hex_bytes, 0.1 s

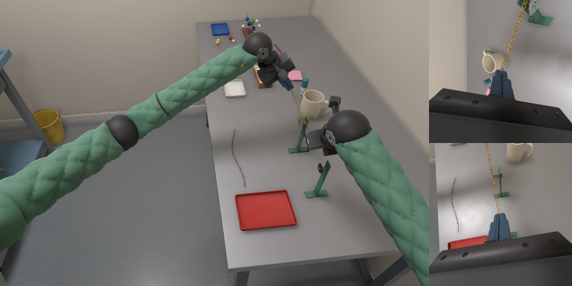R 288 608 565, 3 81 58, 99 -11 11, 0. L 252 600 827, 61 78 13, -78 62 -9, 1. Camera 794, -1 73 68, 100 1 0

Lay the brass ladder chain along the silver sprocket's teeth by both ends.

7E67FE820800800800FFB7FD815822800800800FFB
